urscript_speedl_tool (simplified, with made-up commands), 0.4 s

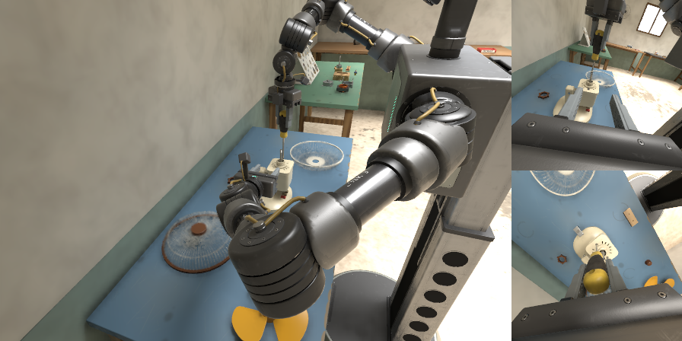R 87 402 926, 0 100 0, 70 0 -71, 33. L 19 457 700, 35 18 92, 93 0 -36, 50. Base. Camera 728, -2 55 84, 100 3 0

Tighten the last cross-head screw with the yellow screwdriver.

right: speedl(in_tool([-0.001, 0.001, 0.000, 0.01, 0.00, 1.31]), a=5)
right: rq_move(209)
left: speedl(in_tool([0.000, 0.000, 0.000, 0.00, 0.00, 0.00]), a=5)
left: rq_move(139)
set_base([0.000, 0.000, 0.000])
